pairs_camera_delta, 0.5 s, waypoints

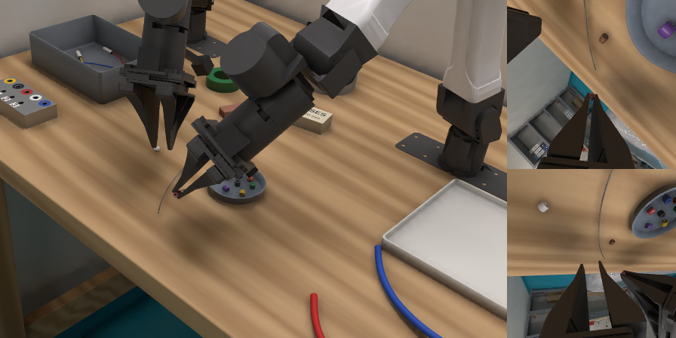R -122 -39 928, -13 99 5, 97 14 -19, 20. L -88 25 857, -76 64 13, 64 77 -3, 7. Camera 556, 9 -83 -56

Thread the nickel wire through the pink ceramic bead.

R: position x=+14 y=+30 z=-6 rotation rx=-2.5 ry=-2.0 rz=+4.9 | L: position x=+0 y=+2 z=-7 rotation rx=+6.0 ry=-12.8 rz=+10.9 grip=-1
